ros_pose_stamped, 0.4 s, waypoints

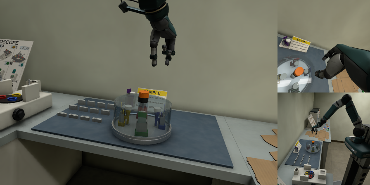R 425 -409 250, 2 1 -100, 62 -78 0, 29, tips 15 16 125, 15 77 126, 7 43 74. Base. Camera -186 -270 313, 96 -12 -26, -10 -99 7
pose: {position: {x: 0.4253, y: -0.4094, z: 0.2501}, orientation: {x: -0.944, y: -0.329, z: -0.011, w: 0.002}}
gripper: {position: 0.0291}
thumb: {thumb_x: 0.0152, thumb_y: 0.0161, thumb_z: 0.1247}
index: {index_x: 0.0151, index_y: 0.0771, index_z: 0.1256}
middle: {middle_x: 0.0065, middle_y: 0.0435, middle_z: 0.0738}
base: {forward: 0.0000, left: 0.0000, turn_left: 0.000}

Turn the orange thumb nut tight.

pose: {position: {x: 0.3965, y: -0.4918, z: 0.2501}, orientation: {x: -0.961, y: -0.277, z: -0.003, w: 0.002}}
gripper: {position: 0.0294}
thumb: {thumb_x: 0.0148, thumb_y: 0.0168, thumb_z: 0.1249}
index: {index_x: 0.0151, index_y: 0.0768, index_z: 0.1256}
middle: {middle_x: 0.0065, middle_y: 0.0435, middle_z: 0.0739}
base: {forward: -0.0001, left: 0.0000, turn_left: 0.000}
